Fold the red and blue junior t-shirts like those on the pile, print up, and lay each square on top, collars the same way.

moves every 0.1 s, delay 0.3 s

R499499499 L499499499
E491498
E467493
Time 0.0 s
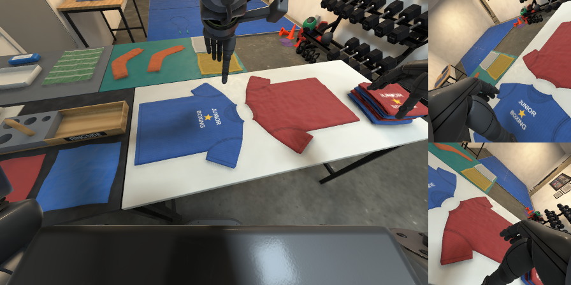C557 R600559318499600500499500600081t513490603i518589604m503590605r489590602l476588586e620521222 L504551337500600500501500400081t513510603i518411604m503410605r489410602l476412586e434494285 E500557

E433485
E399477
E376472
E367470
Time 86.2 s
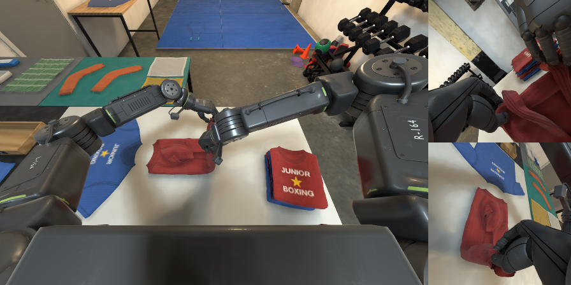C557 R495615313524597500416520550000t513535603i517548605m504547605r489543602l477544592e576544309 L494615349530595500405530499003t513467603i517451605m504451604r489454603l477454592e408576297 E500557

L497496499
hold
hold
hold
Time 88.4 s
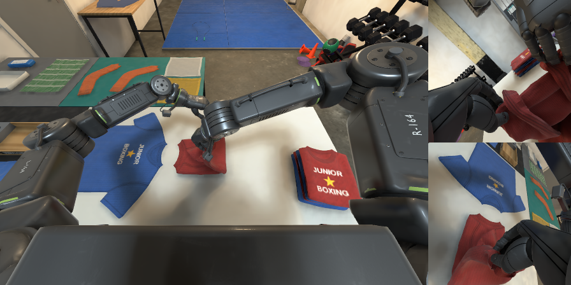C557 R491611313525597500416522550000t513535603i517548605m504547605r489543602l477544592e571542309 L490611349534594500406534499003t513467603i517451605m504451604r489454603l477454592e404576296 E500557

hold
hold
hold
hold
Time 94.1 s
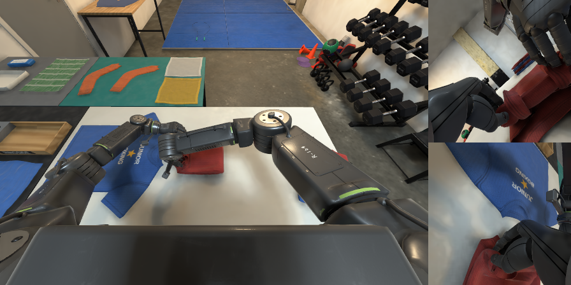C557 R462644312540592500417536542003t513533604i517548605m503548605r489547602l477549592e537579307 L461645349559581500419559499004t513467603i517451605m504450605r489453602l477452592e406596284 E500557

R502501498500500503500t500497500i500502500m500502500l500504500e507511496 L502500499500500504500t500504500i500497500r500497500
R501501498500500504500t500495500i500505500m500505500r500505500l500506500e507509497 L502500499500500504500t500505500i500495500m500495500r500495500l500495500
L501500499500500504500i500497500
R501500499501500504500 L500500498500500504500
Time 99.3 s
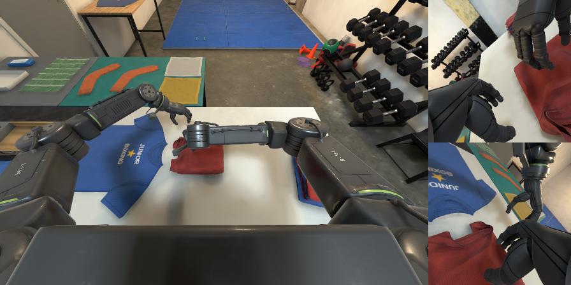C557 R475631332500600500461500592044t512511604i518567605m503567606r489568602l476569592e561582306 L462632363505600501403505476044t513489604i518433605m504432605r489432602l476430592e404576294 E500557

R525498518501521500500e503481506 L514498512500495501500
R525498517500521500500e502480506 L515498512500495501500
R524498517500521500500e501478506 L514498511500495501500
R524498517500520500500e498474507 L514498511500495502500
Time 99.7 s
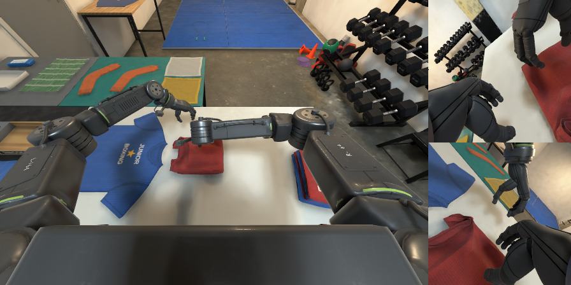C557 R483631338500600500485500599044t512511604i518567605m503567606r489568602l476569592e562575308 L466631368503600500405503470044t513489604i518433605m504432605r489432602l476430592e409575298 E500557

R522498516500519500500e498474506 L513498510500495502500
R521498515500518500500e497477505 L512499510500496501500
R520499514500517499500e496480504 L512498510501496501500
R519499513500516499500e494481504 L511499509500496501500
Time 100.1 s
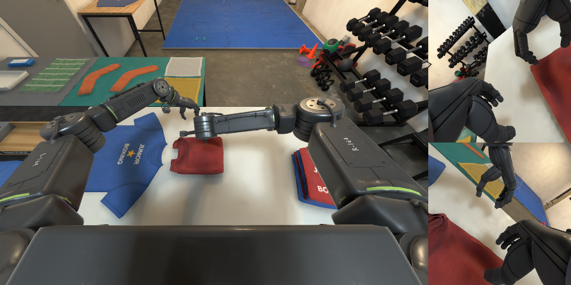C557 R491631344500600500508500600044t512511604i518567605m503567606r489568602l476569592e563568310 L470631372502600500406502465044t513489604i518433605m504432605r489432602l476430592e414575301 E500557

R518499512500515499500e495484503 L511498508500496501500
R516498511500514500500e496488502 L510499507500497501500
R514498510501513500500e497490501 L509498506500497501500
R512499508501511500500e497490501 L507499505
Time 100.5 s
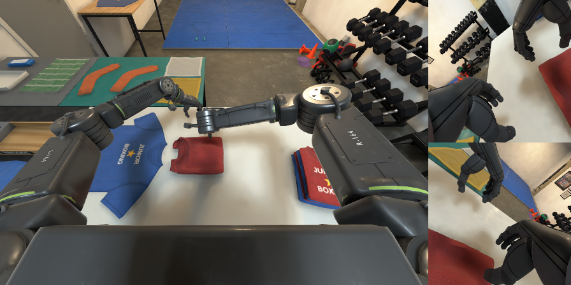C557 R497631349500600500527500596044t512511604i518567605m503567606r489568602l476569592e561561312 L474631375501600500408501461044t513489604i518433605m504432605r489432602l476430592e418574303 E500557

R510499506501509500500e497492501 L506499504500498500500
R507499503
L502499500501499500500
hold
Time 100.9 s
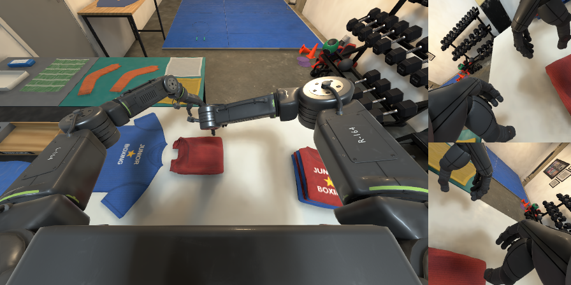C557 R501631352500600500539500592044t512511604i518567605m503567606r489568602l476569592e560558312 L476631378500600499409500458044t513489604i518433605m504432605r489432602l476430592e422574305 E500557

hold
R500500499
hold
L501499499
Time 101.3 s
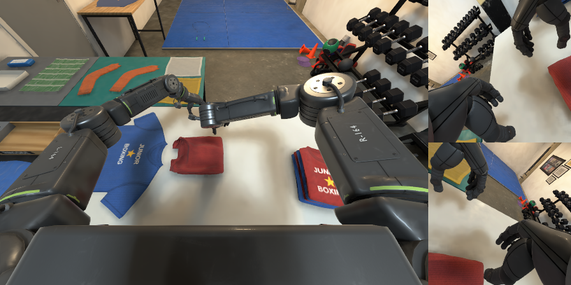C557 R502630352500600500542500591044t512511604i518567605m503567606r489568602l476569592e560557312 L477631378500600500410500457044t513489604i518433605m504432605r489432602l476430592e422574305 E500557

hold
hold
R500500499
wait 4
B498504495
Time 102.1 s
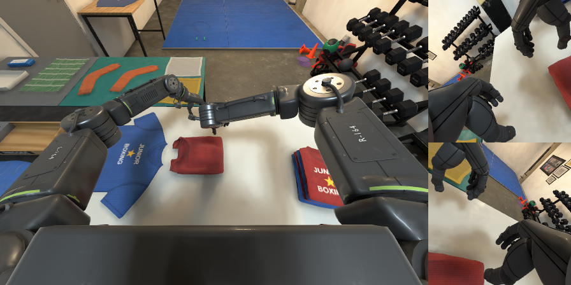C557 R502631353500600500542500591044t512511604i518567605m503567606r489568602l476569592e560557312 L477631378500600500410500457044t513489604i518433605m504432605r489432602l476430592e422574305 E500557

B496510485
B493517473
B490524463
B487531453
B485538444
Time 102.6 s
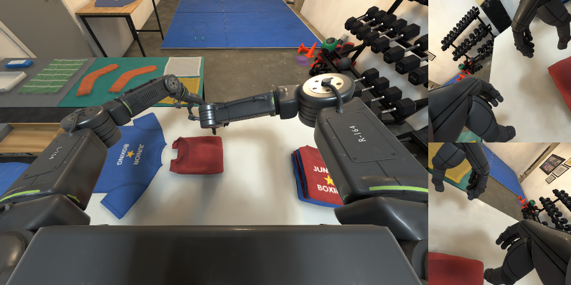C557 R502631352500600500541500591044t512511604i518567605m503567606r489568602l476569592e559557310 L477631378500600500410500457044t513489604i518433605m504432605r489432602l476430592e421574305 E500557

B484543435
B482548429
B481551424
B480553420
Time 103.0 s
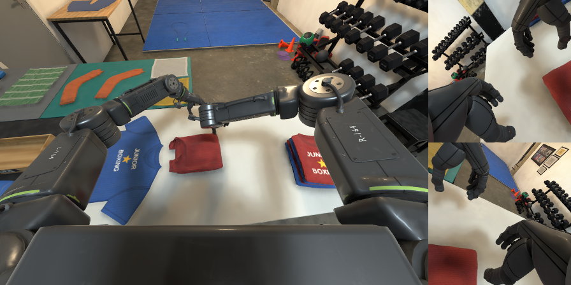C557 R502631352500600501541500591044t512511604i518567605m503567606r489568602l476569592e559557309 L477631378500600500410500457044t513489604i518433605m504432605r489432602l476430592e421574306 E500557

B480555417
B480556416
B480556417
B481554420
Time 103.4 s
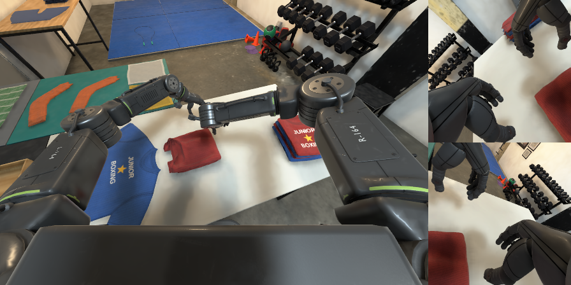C557 R502631353500600500541500591044t512511604i518567605m503567606r489568602l476569592e560557309 L477631378500600500410500457044t513489604i518433605m504432605r489432602l476430592e422574306 E500557

B481551424
B482547429
B484542435
B486537443
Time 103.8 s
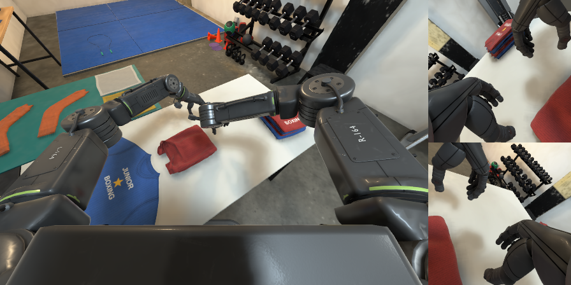C557 R502631353500600501541500591044t512511604i518567605m503567606r489568602l476569592e560557310 L477631378500600500410500457044t513489604i518433605m504432605r489432602l476430592e422574306 E500557

L501499499 B488531453
B490525463
B493518473
B495510484
